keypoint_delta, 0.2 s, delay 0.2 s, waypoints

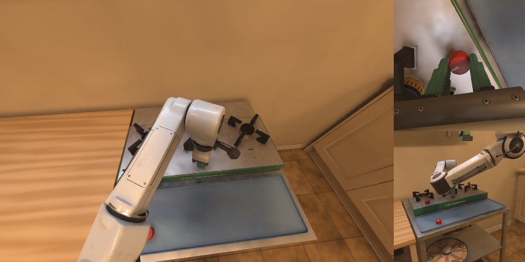R 22 449 196, 0 100 0, -27 0 -96, 34. Base. Head 10 54. Camera 1329, 0 81 59, 100 0 0

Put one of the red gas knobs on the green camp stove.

R500506500503500509497500491 B500500500
